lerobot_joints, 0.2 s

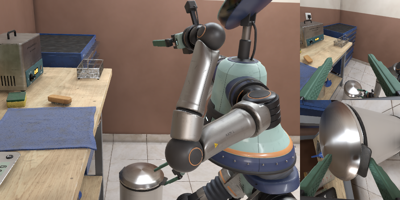R joints 16 39 -114 58 -43 -61 79, 260 -403 382, 73 -26 -63, -57 28 -77, 80. L joints 75 35 -7 132 -81 81 38, 302 69 1202, 35 -92 -19, -90 -39 21, 80. Torso joints 212. Camera 401 1032 1364, -4 -93 -35, -100 4 3
{"right_j1.pos": 16.1, "right_j2.pos": 38.8, "right_j3.pos": -113.6, "right_j4.pos": 57.8, "right_j5.pos": -43.4, "right_j6.pos": -61.2, "right_j7.pos": 78.6, "right_grip.pos": 100, "left_j1.pos": 75.1, "left_j2.pos": 35.5, "left_j3.pos": -6.7, "left_j4.pos": 132.0, "left_j5.pos": -81.4, "left_j6.pos": 80.9, "left_j7.pos": 38.2, "left_grip.pos": 100, "t1.pos": 212.5}

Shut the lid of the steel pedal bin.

{"right_j1.pos": 15.8, "right_j2.pos": 37.8, "right_j3.pos": -113.4, "right_j4.pos": 55.9, "right_j5.pos": -43.5, "right_j6.pos": -60.5, "right_j7.pos": 79.3, "right_grip.pos": 100, "left_j1.pos": 75.1, "left_j2.pos": 35.5, "left_j3.pos": -6.7, "left_j4.pos": 132.0, "left_j5.pos": -81.4, "left_j6.pos": 80.9, "left_j7.pos": 38.2, "left_grip.pos": 100, "t1.pos": 212.5}
